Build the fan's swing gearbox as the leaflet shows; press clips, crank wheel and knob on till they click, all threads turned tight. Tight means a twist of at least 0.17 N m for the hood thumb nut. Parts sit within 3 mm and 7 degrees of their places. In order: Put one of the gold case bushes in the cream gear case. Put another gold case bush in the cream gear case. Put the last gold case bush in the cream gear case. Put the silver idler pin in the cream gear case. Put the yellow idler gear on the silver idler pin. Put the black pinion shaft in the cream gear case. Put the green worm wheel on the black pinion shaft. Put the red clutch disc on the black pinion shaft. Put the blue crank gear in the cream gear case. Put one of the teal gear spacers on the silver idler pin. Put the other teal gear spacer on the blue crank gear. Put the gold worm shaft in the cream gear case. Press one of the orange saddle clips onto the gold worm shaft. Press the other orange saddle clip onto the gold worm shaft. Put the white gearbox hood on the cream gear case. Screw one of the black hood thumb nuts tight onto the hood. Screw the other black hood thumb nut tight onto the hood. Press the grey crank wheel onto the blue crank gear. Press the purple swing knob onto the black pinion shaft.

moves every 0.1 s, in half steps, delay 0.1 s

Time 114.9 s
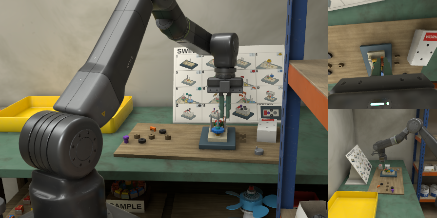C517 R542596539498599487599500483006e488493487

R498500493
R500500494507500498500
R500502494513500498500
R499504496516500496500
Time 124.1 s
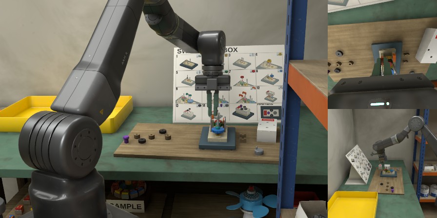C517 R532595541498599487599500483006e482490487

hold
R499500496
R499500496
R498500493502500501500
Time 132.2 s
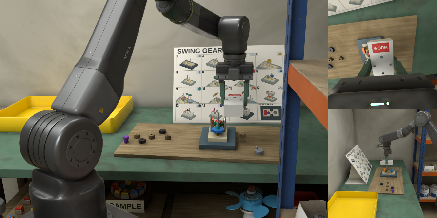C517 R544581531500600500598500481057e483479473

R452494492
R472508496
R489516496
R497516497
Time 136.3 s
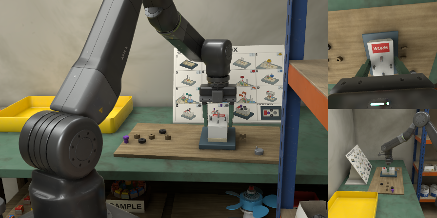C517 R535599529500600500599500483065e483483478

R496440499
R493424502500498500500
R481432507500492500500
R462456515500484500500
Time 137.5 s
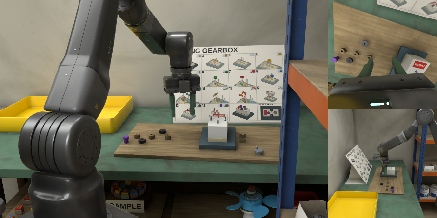C517 R503596544500600500597500524034e465480483

R443530522502478501500
R455524518502482501500
R471518512500488500500
R484514505500494500500
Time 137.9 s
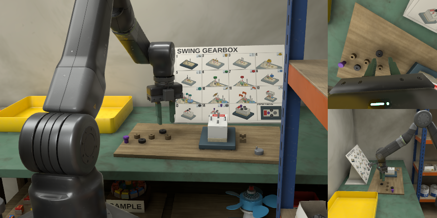C517 R492602549500600500592500539033e461482487

R494510500
hold
hold
R501498498
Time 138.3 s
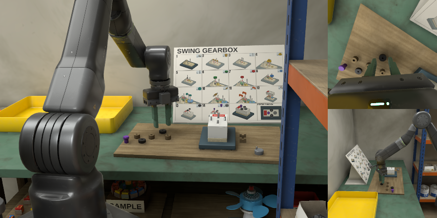C517 R490604549500600500592500540033e460483488

hold
R501506498
R501520498
R501528498
R501526498
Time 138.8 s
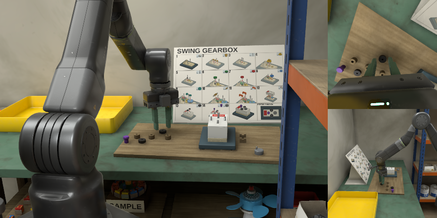C517 R490608550500600500592500540033e461485490

R501516498
hold
hold
R501498498502500501483
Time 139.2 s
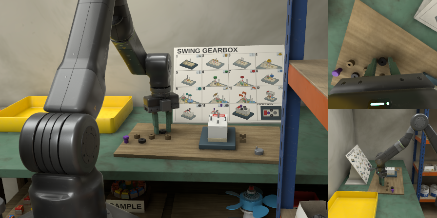C517 R491610550500600500592500540033e461486491

hold
R501498496500500500500
hold
R499498498
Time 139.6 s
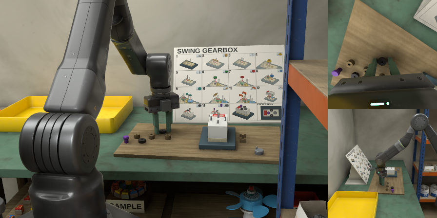C517 R491610549500600500592500540023e461486491

hold
hold
R501498498500500500493
R501498498500500500504
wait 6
R503474497500498500500
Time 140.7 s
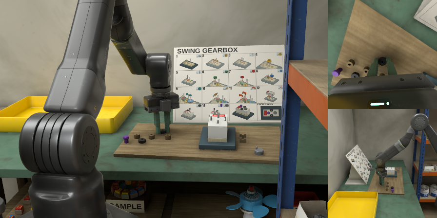C517 R491610550500600500592500540023e461486491

R508450494500492500500
R523444486502474501500
R540454479500456500500
R556464475500442500500
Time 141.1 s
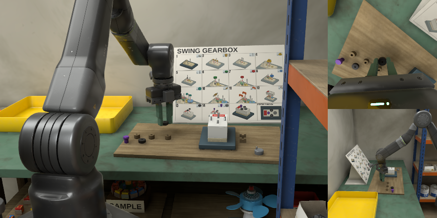C517 R495600547500600500583500556023e463481485

R563470473500432500500
R566472470500428500500
R564474467501428498500
R564474467501428498500
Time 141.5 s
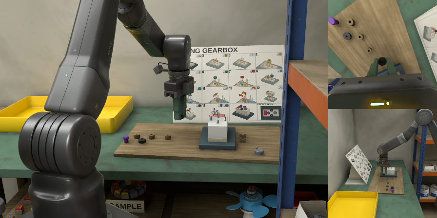C517 R509595541500600500544500590023e469479480

R564474469500428500500
R566474470500428500500
R566474470500428500500
R564474469501428498500
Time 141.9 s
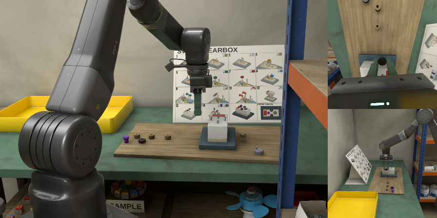C517 R523589535499600500492500600023e475478476

R563474471501430498500
R558476474500436500500
R551480476500444500500
R539490481500454500500
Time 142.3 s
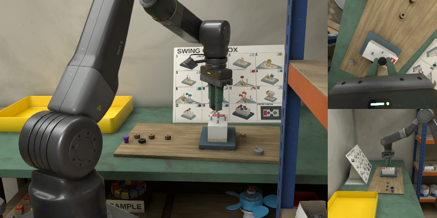C517 R536584530499600500447499585023e480478473

R528500484501466498500
R515514492501480498500
R506520495
R501516498
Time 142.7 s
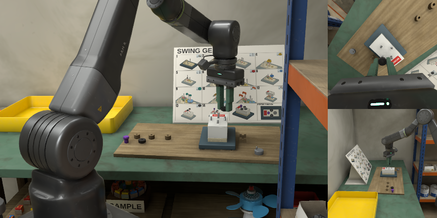C517 R540587528500600500433500575023e483479473

R498504499500500500500
R498500499
hold
hold
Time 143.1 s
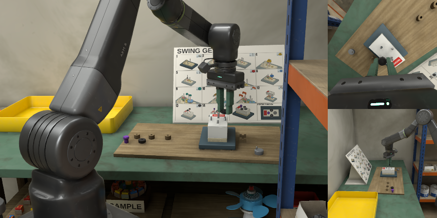C517 R540588528500600500433500575023e483480473

hold
R501508498
R501520498
R499524498
R499520498
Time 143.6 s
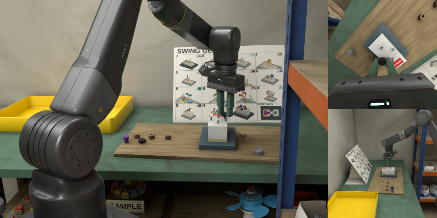C517 R540591528500600500433500575023e484481475

hold
hold
R501500498
hold
R501500498500508500500
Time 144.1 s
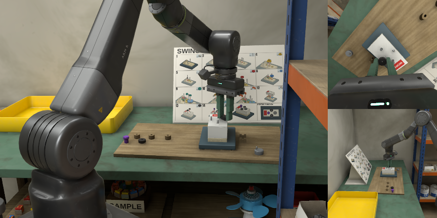C517 R540592527500600500433500575023e485481475

R501500498500550500500
R501500498500594500500
R501500498500616500500
R501500498500620500500
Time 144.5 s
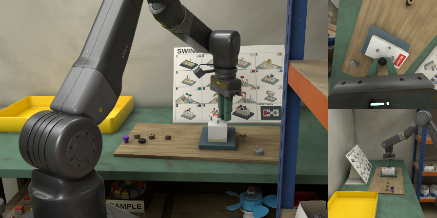C517 R540593527500600500485500599023e485481475

R501500498500622500500
R501500498500622500500
R501500498500622500500
R501500498500622500500
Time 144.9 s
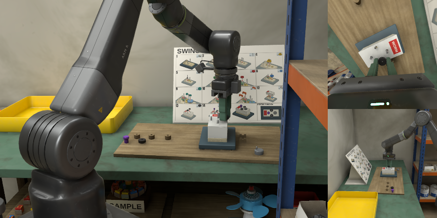C517 R540593527500600500567500574023e485481475

R501500498500622500500
R501500498500622500500
R501500498500622500500
R501500498500622500500
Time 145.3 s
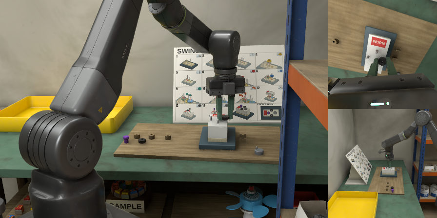C517 R540593527500600500600500493023e485481475

R501500498500622500500
R501500498500622500500
R501500498500622500500
R501500498500622500500
